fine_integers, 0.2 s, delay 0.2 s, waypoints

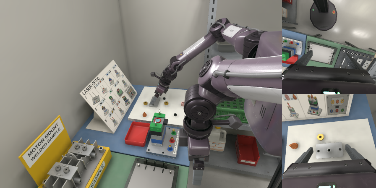R 496 -552 44, 49 -9 -87, -18 -98 0, 110. L 323 131 303, 0 0 -100, 0 100 0, 110. Base. Camera 387 491 782, 15 -82 -56, -99 -12 -9
49632,-55190,4377,29760,-2648,7980,11000,32296,13055,30306,8,-31392,-48,11000,0,0,0

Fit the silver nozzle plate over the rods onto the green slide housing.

49578,-55107,1857,29852,-2542,7916,11000,32298,13063,30304,9,-31401,-33,11000,-44,-17,-3
